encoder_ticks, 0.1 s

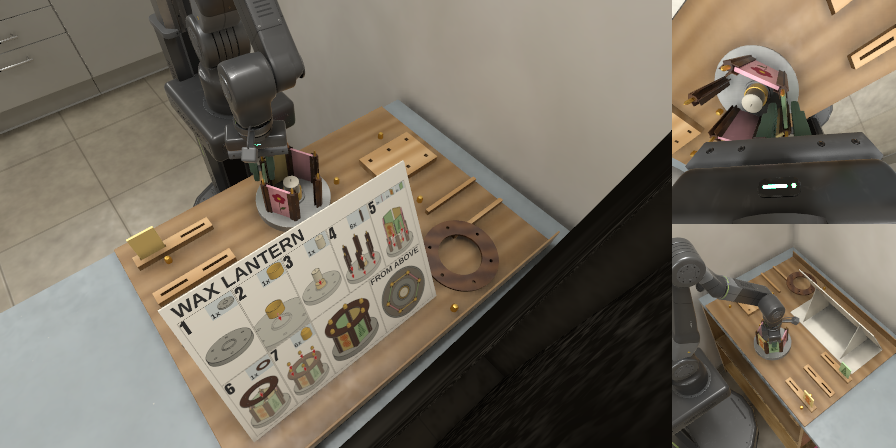R joints 7 24 108 0 47 23, 413 -111 120, 0 0 -100, -50 -87 0, 20. Torso joints 462. Base. Camera 944 -339 760, -44 35 -83, 61 79 1
2129,2326,3280,2046,2586,2307,20,462,0,0,2048

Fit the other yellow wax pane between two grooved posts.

2156,2294,3253,2046,2646,2314,20,462,0,0,2048
